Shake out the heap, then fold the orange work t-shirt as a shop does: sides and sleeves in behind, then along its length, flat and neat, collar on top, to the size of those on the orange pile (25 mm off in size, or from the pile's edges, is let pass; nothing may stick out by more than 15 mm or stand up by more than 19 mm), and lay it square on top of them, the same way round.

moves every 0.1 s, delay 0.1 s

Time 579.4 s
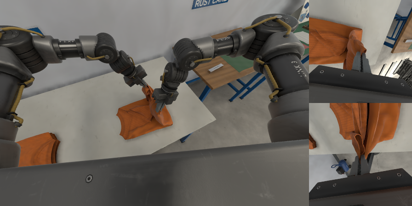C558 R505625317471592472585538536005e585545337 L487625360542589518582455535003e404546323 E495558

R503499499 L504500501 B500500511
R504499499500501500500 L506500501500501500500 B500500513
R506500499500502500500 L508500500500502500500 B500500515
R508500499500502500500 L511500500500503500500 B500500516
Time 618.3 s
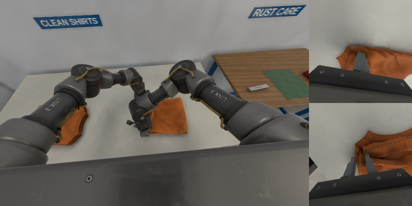C558 R486678308500599510493490599028e530577329 L485681363521598502598479507000e436578324 E495558

L500504500
L500500500
hold
hold
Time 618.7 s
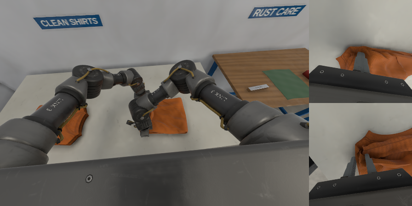C558 R486678308500599511493489599028e530577329 L485681363521598502598479507000e436578324 E495558

hold
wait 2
R500500500500500500494
R500500499
R500500498500500500489
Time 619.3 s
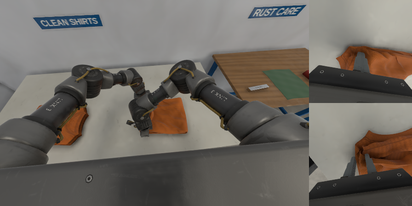C558 R486678308500599510493490599027e530577329 L485681363521598502598479507000e436578324 E495558

R500500497
R501501496500500500494
R501501496
R500500497
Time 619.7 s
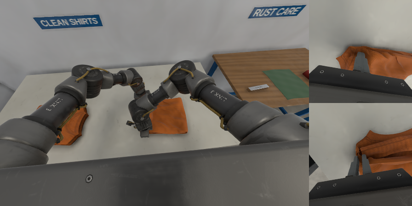C558 R486678307500599511493489599011e530578329 L485681363521598502598479507000e436578324 E495558

R500500498
hold
hold
R500500500500500500497
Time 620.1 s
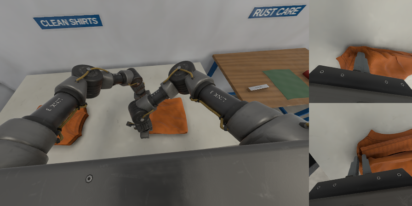C558 R486678306500599511493489599011e530578328 L485681363521598502598479507000e436578324 E495558

R500500500500500500504
hold
hold
R500500500500500500490
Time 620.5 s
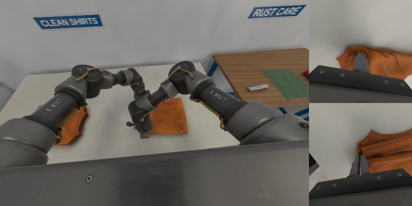C558 R486678306500599511493489599005e530578328 L485681363521598502598479507000e436578324 E495558

hold
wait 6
R500499500
R500497499501500500500
R499495499502500501500
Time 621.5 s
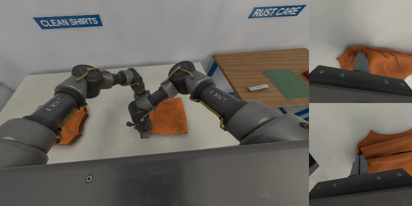C558 R486678306500599511493489599002e529577328 L485681363521598502598479507000e436578324 E495558

R498494498503500501500
R497495498504500500500
R496496497505500500500
R495498497505500500500
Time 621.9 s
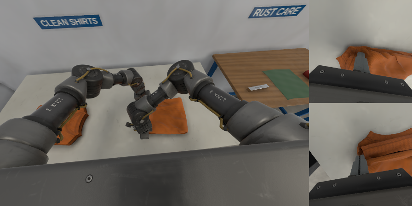C558 R485676305499599515493485599002e526576327 L485681363521598502598479507000e436578324 E495558

R494499497505500501500
R494501498505500501500
R495502497505500500500
R496504497
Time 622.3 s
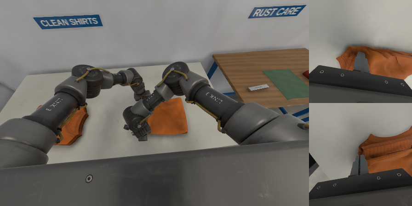C558 R483676304498597522493478597002e521577325 L485681363521598502598479507000e436578324 E495558

R498505497
R499505499
R500504499
hold
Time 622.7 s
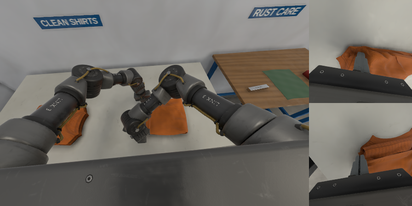C558 R482678304499597524493476597002e520579323 L485681363521598502598479507000e436578324 E495558

hold
hold
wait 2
R500500499500500500510
R500500498500500500511
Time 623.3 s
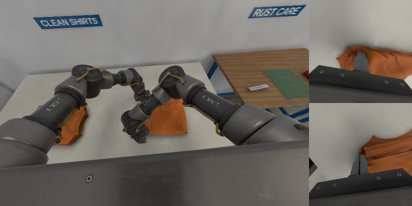C558 R482678303498597524493476597002e520579323 L485681363521598502598479507000e436578324 E495558

R500500497
R500500497500500500510
R500501497 L500501500499500500500
R500501497500500501507
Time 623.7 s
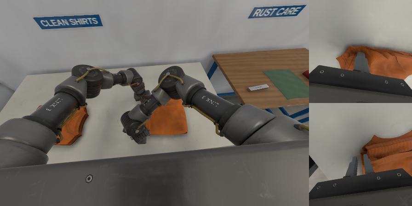C558 R482678302498597524493476597020e520579323 L485681363521598502598479507000e436578324 E495558

R500500497
R500500496500500500503
R500500495
R500500495
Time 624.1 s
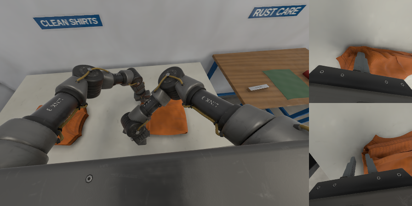C558 R482678301498597524493476597030e519580322 L485681363521598501598479507000e436578324 E495558

R501500495
R501500494
R501499494
R501499494 L500500500
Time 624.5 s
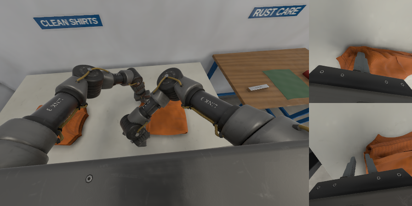C558 R482678298498597524493476597030e518580321 L485681363521598501598479507000e437578324 E495558

R500499496499500500500
R500498498 L500499500
R500495500498500500500 L500496500
R500491500497500500503 L499492500
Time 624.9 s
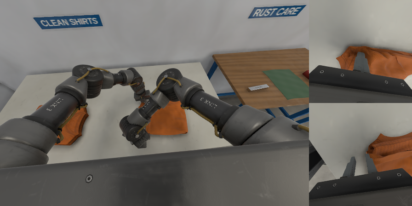C558 R483677297498597523493477597030e518580322 L485681363521598501598479507000e436578324 E495558

R500488500496500500500 L498489500
R500487500497500500505 L498487500500500500510
R500487501497502500500 L498487499500500500508
R500488501497505500504 L497487499500500500516
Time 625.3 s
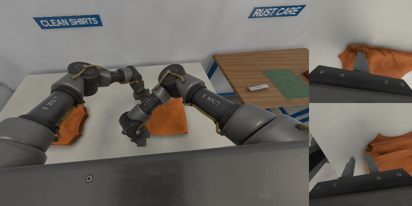C558 R483672297498598519493481598035e520576324 L485676363521598501598479507003e433574325 E495558

R500489502497509501500 L496487500
R499489503498511501504 L494486500500500500522
R498488504498512501500 L493486498
R497488504498512501503e501486505 L492484498500500500517
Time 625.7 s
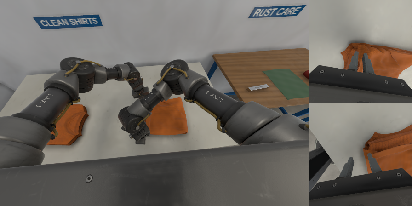C558 R482668298499599515506485599043e522573326 L483671363521598501598479507028e429570326 E495558

R496488505497513502500e502485505 L490484498
R496488506498513502504e503487505 L490483498500500500511
R496487507498513502500e502486504 L489482498
R496488506498511501500e500482504 L490483498
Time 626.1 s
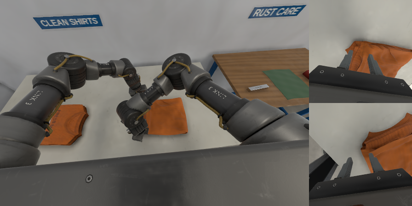C558 R481663300499599512524489596050e523567328 L479664362521598502598479507050e423565326 E495558

R497492505498507501500e499485502 L492489499
L497496499
hold
R501500500
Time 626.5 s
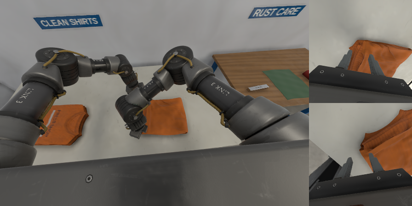C558 R480660302499599510533491594050e523564329 L476660362521598501598479507050e420563326 E495558

hold
hold
B500500505
B500500519
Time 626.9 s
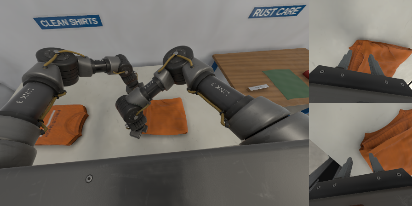C558 R480660302499599510533491594050e522564329 L476660362520598501598479507050e420563326 E495558

L499500500 B500500538
R498500499 L497500499 B500500553
B500500560
B500500558
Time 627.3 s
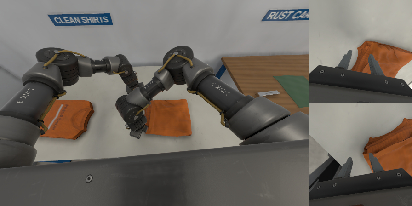C558 R480660302498599510533491594050e520564329 L476661361520598501598480507050e417563324 E495558

B500500547
B500500529
hold
R503500501 L503500501
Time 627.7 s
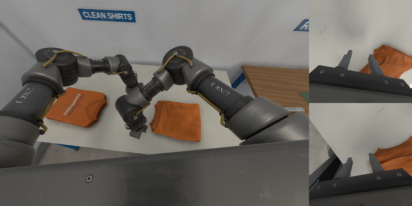C558 R480660302499599510533491594050e523564329 L476660362521598501598479507050e420563326 E495558

hold
hold
hold
R504500499500502500500 L496500499
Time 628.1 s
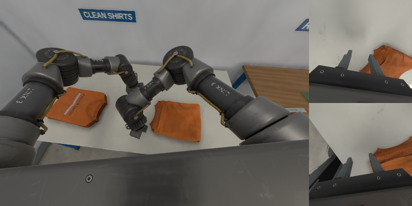C558 R480660302499599510533491594050e523564329 L476661362520598501598479507050e420563326 E495558

R511500498499505501500 L492500499
R519500498498508501500 L487499499500501501500
R524500499498511502503 L483499499500502501503
R529500500498514502500 L479500496
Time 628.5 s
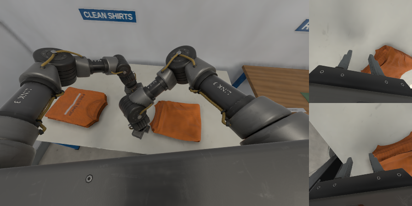C558 R485660301498600508540493591050e529565331 L472660361520598501598480506050e416562326 E495558

R531500501497516502500 L477500494499501500500
R531500503497516502500 L477499492499501501500
R530500504497516502500 L480499490499502501500
R530500505497516502500 L484500488500502501500
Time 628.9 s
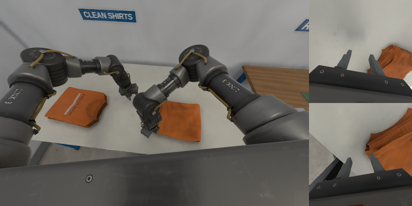C558 R498660302496600506560498580053e543566336 L463660359519598500598481505053e408561324 E495558

R527500507497517502503 L487500487500502501503
R525500508497517502500 L491500485
R523500509497516502500 L494500483499501501500
R524500513498516502500 L496500480499501501500
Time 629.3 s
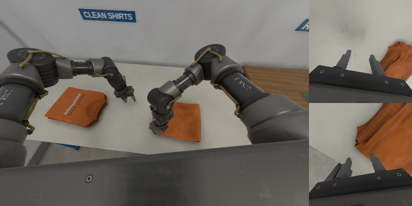C558 R509660305494600502577503564056e558567338 L458660353518598500598482502056e402561322 E495558

R524500518498517501500 L497499477500502501500
R524500524499517500500 L498500472
R523499528499517500503e533491499 L498500469500501501503
R521499531499516500500 L499500468500501501500
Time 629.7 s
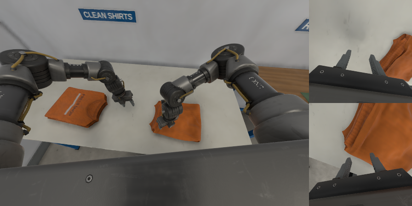C558 R518660313493600502590505544056e573565338 L457660343517599499599483500056e397561320 E495558

R519500533499516500505 L500500469500501501505e495498498
R516500534499517500500 L501500470500501501500e496500498
R513500535499517500500 L502500472500501502500e498501499
R507500537499515500500 L506500474500502502500e503504501
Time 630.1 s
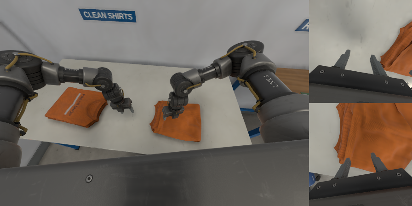C558 R526660327494600501598506521061e584563337 L457660331515599500599485499061e395561319 E495558

R502500539499513499500 L511501475500502502500e511502505
R497500542499512498500 L520501476500502502500
R494501544500512497503 L527501477500502502500
R492502542500512497500 L533502479500502502500
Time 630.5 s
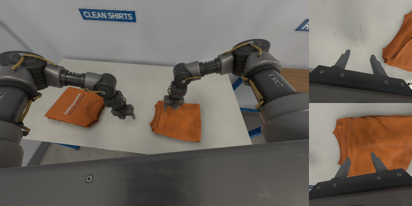C558 R526660343496600501600504502061e581562338 L463660320512599500599488496061e403563322 E495558

R489502538500512497500 L537502481500501502500
R486502530499510497500 L538503486500501502500
R485503522499508496500 L537503491
R483505516500505496500 L536505494500501501500
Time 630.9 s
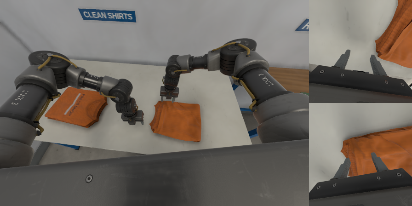C558 R521661358500600499599500487064e569563339 L477662314509600500599491494061e420566326 E495558

R481507513500503495500 L536507494
R481508510500501496500 L534508495
R482507507500501496500 L531507496
R485506505 L524506497e524505499
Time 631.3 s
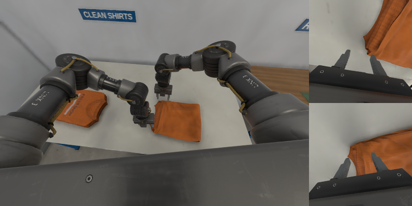C558 R514664363506600499598494483064e554566338 L492664312508600499599492494061e435570326 E495558

R489504503500501498500 L517504498e517502499
R494502501 L509502499e508500500
hold
hold
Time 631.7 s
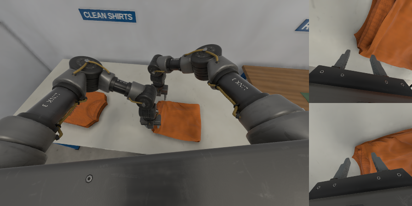C558 R510666364509600498598491481064e549567337 L498666311509600499599491494061e439571326 E495558

hold
R501502500 L501502500
R501504500500500499500 L502504501500500499500
R502508500 L504507501
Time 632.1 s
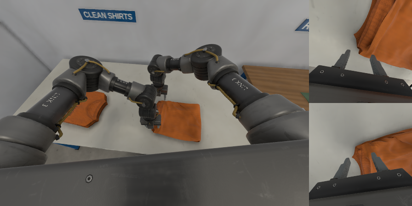C558 R510666364509600498598491481064e548567337 L498666311509600499599491494061e439571326 E495558

R502510501500499499500 L505509501500500498503
R503512501500499498500 L506512500500500498500
R502513501 L505513500500500498500
R501514500500500499500 L503514500
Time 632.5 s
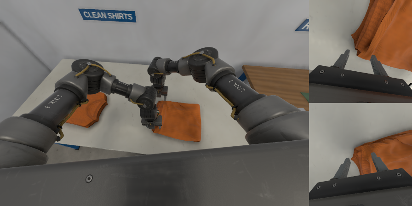C558 R511670364511599498598489482064e546571335 L500671311511599499599489494064e440575325 E495558

R501515500 L501514500
R500515500 L501515500
R500515499 L501514500
R500513500 L500513499
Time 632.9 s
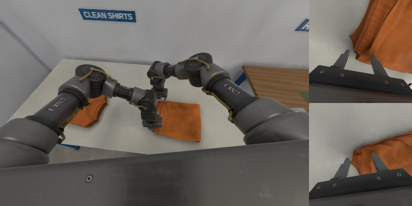C558 R512677364512599498598488482064e543575334 L501677311512599499599488494064e440580323 E495558

R500511500 L500512500
R500509500 L500509500
R500506500 L500506499
R500503500 L500503500
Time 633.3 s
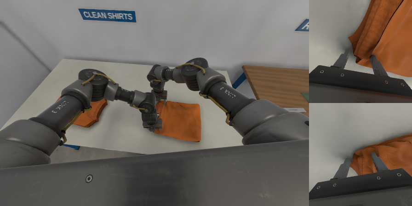C558 R512681364512599498598488482064e542578332 L501681311512599499599488494064e440582322 E495558

hold
hold
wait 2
L500501500
R500501500 L500502500
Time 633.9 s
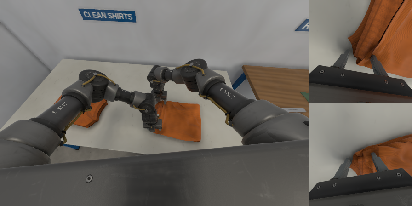C558 R512682364512599498598488482064e542578332 L501681311512599499599488494064e440583322 E495558

R500502500
R500503500 L500503500
R500503500 L500503500
L500503499
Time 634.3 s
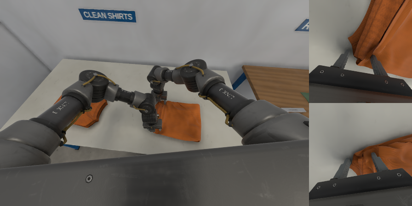C558 R512682364512599498598488482064e541579332 L501682311512599499599488494064e440583322 E495558

L500503500
R500502500
L500502500
R500502500
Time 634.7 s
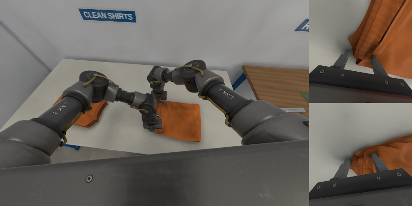C558 R512683364512599498598488482064e541579332 L501683311513599499599487494064e440583322 E495558

hold
hold
R501502500
R501503500500500500500 L500503500
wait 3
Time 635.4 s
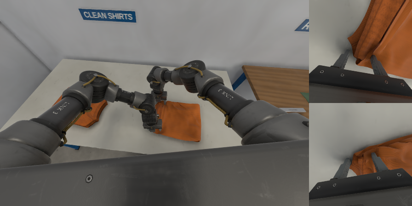C558 R512683364512599498598488482064e541579332 L501683312512599500599487494064e440583322 E495558

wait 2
R500502501500500500496 L500502500500500500496
hold
R501503500 L500503500
hold
